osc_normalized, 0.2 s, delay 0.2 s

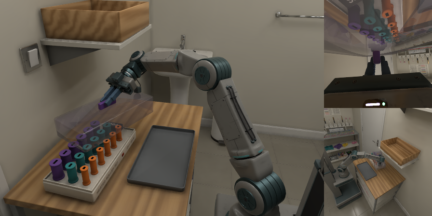R 611 -176 1036, 37 80 -47, -91 42 0, 14. Base. Camera 234 599 1450, 18 -87 -46, -98 -21 1

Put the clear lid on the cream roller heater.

[0.040, 0.188, -0.010, 0.010, 0.005, 0.208, 0.87, 0.000, 0.000, 0.000]
